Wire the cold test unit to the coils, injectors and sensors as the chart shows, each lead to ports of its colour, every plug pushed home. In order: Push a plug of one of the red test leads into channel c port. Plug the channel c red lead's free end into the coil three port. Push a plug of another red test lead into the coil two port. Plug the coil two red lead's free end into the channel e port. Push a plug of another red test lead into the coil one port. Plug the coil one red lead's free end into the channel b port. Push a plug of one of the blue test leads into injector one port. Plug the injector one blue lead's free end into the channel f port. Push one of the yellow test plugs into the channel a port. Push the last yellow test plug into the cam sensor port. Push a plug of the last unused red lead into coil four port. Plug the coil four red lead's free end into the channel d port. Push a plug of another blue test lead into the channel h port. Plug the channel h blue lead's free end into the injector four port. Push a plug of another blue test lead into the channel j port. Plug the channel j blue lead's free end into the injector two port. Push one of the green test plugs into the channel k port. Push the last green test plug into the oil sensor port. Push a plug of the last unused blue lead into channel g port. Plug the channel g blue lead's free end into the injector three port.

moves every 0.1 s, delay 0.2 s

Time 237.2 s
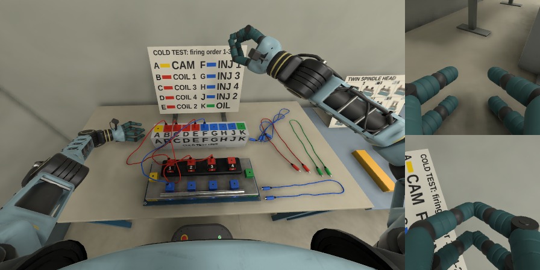C552 R523537369438490578535407516000t519496629i519506630m481505630r481495630e613564278 L413642374577536552556500417030t519523631i519477631m481473631r481528631e403587285 E498552

L506474500m500503500r500496500e480497484
L505483500r500496500
Lm500502500
hold
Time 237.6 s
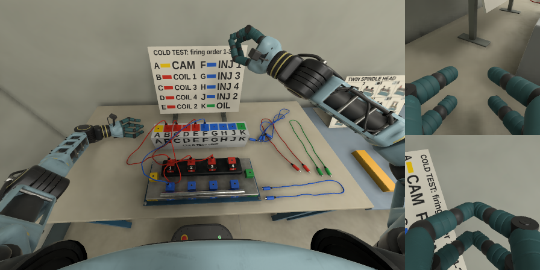C552 R523537369438490578535407515000t519496629i519506630m481505630r481495630e613564279 L414635375577536552556500417030t519523631i519477631m481475631r481525631e395587278 E498552

hold
hold
L504489495503499498500
L508479492507498496500
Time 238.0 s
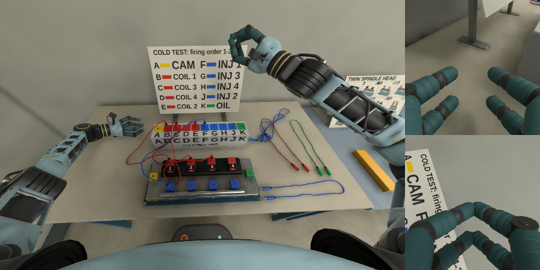C552 R523537369438490578535407516000t519496629i519506630m481505630r481495630e613564278 L415634375577536552556500417030t519523631i519477631m481476631r481524631e394586278 E498552

L513465487511497494500e479507462
L517455483514495493500e480511455
L519447480517494491500e486516452
L520443479518494491500e495520454
